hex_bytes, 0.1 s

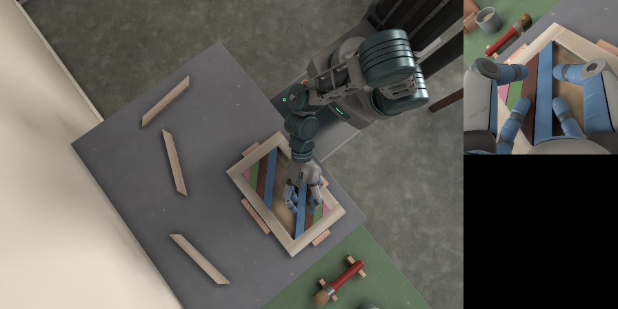R 222 976 29, 12 61 -79, -50 72 48, 54, tips 0 -36 157, 36 0 158, 0 37 158, -37 0 157. Base. Camera 1878, 0 98 18, 100 0 0

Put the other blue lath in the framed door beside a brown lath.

8087F980F800800800AE88008008008008008008007F37FC800800800800800800
